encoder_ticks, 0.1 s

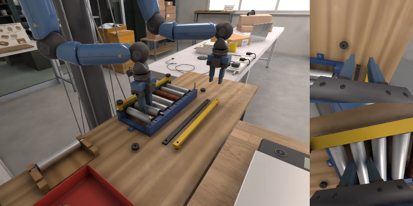R joints -32 -7 98 -2 -88 33, 358 -51 51, 6 0 -100, 2 100 0, 30. L joints 10 15 79 0 -93 -101, 520 289 85, 0 0 -100, 100 -2 0, 34. Torso joints 845. Base. Camera 766 -497 435, -54 66 -52, 79 61 -4
1685,1970,3162,2027,1046,2423,30,2157,2214,2942,2050,989,904,34,845,0,0,2048

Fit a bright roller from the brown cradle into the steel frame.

1698,1991,3132,2047,1023,2411,40,2156,2213,2944,2050,988,904,34,845,0,0,2048
